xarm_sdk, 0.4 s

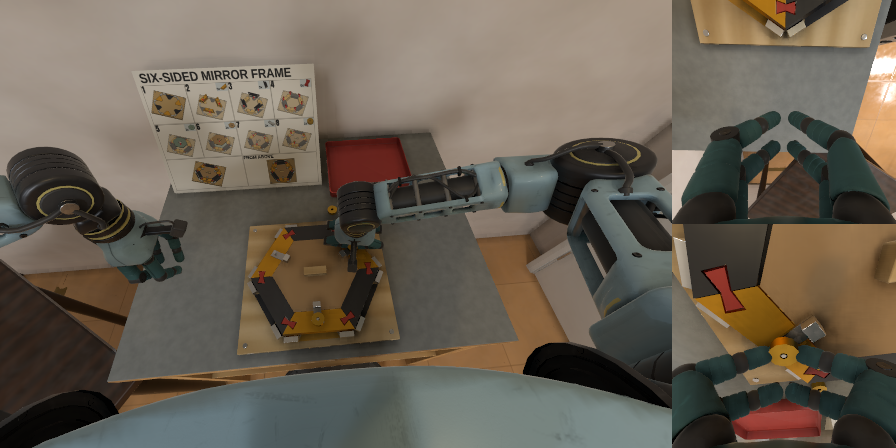R 418 -73 32, 26 -5 -97, 17 98 0, 18, tips 18 -17 107, 19 17 107, -19 9 102, -19 -9 102. L 341 290 140, 0 0 -100, -100 -1 0, 7, tips 19 12 131, 19 -11 131, -19 -12 131, -19 11 131. Base. Head -5 58. Camera 122 -5 587, 53 -5 -85, -9 -100 0
right.set_servo_cartesian([417.8, -73.0, 32.3, -179.9, 15.0, 170.0])
right.set_gripper_position(136)
right.move_thumb(18.4, -17.0, 107.0)
right.move_index(18.6, 17.1, 107.4)
right.move_middle(-18.6, 8.7, 101.9)
right.move_ring(-18.6, -8.6, 101.8)
left.set_servo_cartesian([340.9, 290.3, 140.0, -179.9, -0.2, -89.3])
left.set_gripper_position(53)
left.move_thumb(18.6, 11.9, 131.3)
left.move_index(18.6, -11.2, 130.8)
left.move_middle(-18.6, -11.6, 130.8)
left.move_ring(-18.6, 11.2, 130.9)
base.move(0.0, 0.0, 0.0)
head.move(-5.1, 58.0)

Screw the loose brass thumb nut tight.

right.set_servo_cartesian([415.3, -78.9, 32.5, -179.8, 14.9, 156.2])
right.set_gripper_position(22)
right.move_thumb(18.4, -7.1, 102.0)
right.move_index(18.6, 1.3, 97.5)
right.move_middle(-18.6, 2.6, 100.3)
right.move_ring(-18.6, -3.0, 100.2)
left.set_servo_cartesian([340.5, 290.4, 140.2, -179.9, -0.2, -89.3])
left.set_gripper_position(55)
left.move_index(18.6, -11.6, 130.9)
left.move_middle(-18.6, -11.9, 131.0)
left.move_ring(-18.6, 11.6, 131.1)
base.move(0.0, 0.1, 0.0)
